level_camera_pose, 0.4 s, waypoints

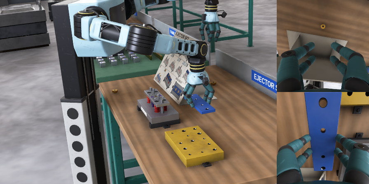R 198 607 1519, 1 100 0, -97 1 -25, 51, tips 19 -33 130, 19 35 131, -19 34 131, -19 -33 131. L 319 450 1963, -8 100 -3, 41 0 -91, 36, tips 19 26 131, 19 -26 131, -19 -26 131, -19 26 131. Base. Camera 1521, -3 34 94, 100 8 0
R549652630501600500403501475051t500500500i500500500m500500500r500500500 L580612741492600497541500409036t500500500i500500500m500500500r500500500 B500500500

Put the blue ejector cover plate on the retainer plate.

R511636652500600500403500475037t500522494i500465488m500464488r500534488 L580612741492600497541500409035t500500501
